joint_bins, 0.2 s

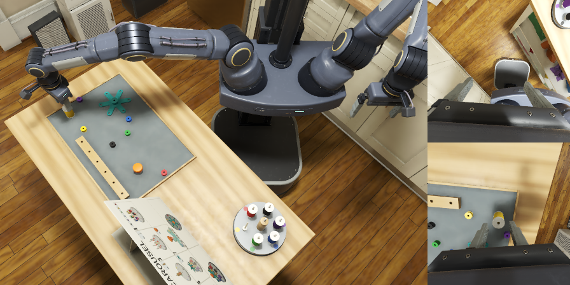R joints 63 48 -39 48 28 71 -52, 170 -786 86, 0 0 -100, -63 -77 0, 45. L joints -15 -4 2 114 -20 76 23, 318 204 294, 0 0 -100, 0 -100 0, 110. Torso joints 505. Base. Camera 874 -314 1185, -45 5 -89, 1 100 5

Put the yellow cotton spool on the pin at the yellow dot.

130 134 130 129 129 121 127 104 128 128 128 128 128 128 128 255 128 128 128 128
